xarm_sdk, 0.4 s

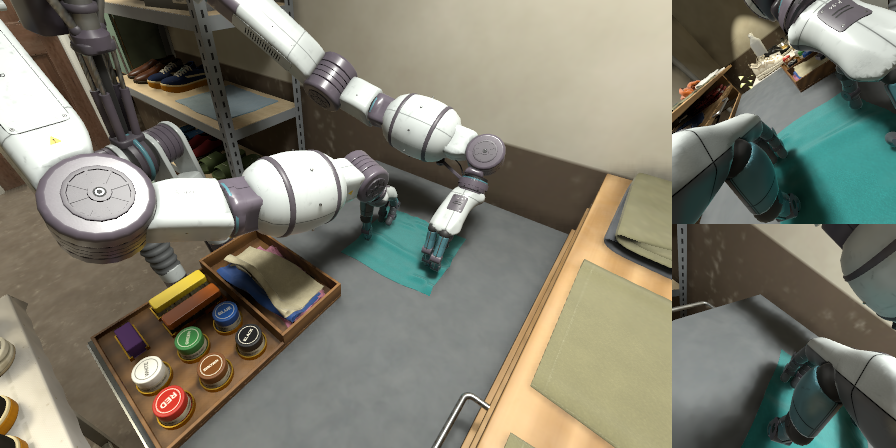R 550 230 29, 0 0 -100, 12 99 0, 62, tips 21 17 154, 30 99 155, 6 100 154. L 727 212 28, 1 -2 -100, 11 99 -2, 63, tips 21 -17 153, 30 -100 154, 6 -100 154. Base. Camera 804 -412 606, -39 66 -64, 87 50 -2
right.set_servo_cartesian([549.6, 229.6, 29.0, -179.8, 0.0, 172.8])
right.set_gripper_position(446)
right.move_thumb(21.2, 16.6, 153.7)
right.move_index(29.9, 99.2, 154.7)
right.move_middle(5.6, 99.8, 154.5)
left.set_servo_cartesian([727.4, 212.0, 27.9, -178.8, 0.8, 173.5])
left.set_gripper_position(447)
left.move_thumb(21.0, -16.9, 153.2)
left.move_index(29.6, -99.6, 154.3)
left.move_middle(5.7, -100.1, 153.9)
base.move(0.0, 0.0, 0.0)

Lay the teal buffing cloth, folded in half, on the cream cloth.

right.set_servo_cartesian([549.6, 228.6, 18.5, -179.8, 0.0, 172.8])
right.set_gripper_position(450)
right.move_thumb(21.3, 16.3, 153.7)
right.move_index(29.8, 100.1, 154.7)
right.move_middle(5.6, 99.8, 154.4)
left.set_servo_cartesian([727.4, 210.4, 16.6, -178.8, 0.8, 173.5])
left.set_gripper_position(449)
left.move_thumb(21.2, -16.6, 153.2)
left.move_index(29.6, -99.8, 154.3)
left.move_middle(5.7, -100.2, 153.9)
base.move(-0.1, -0.1, 0.0)
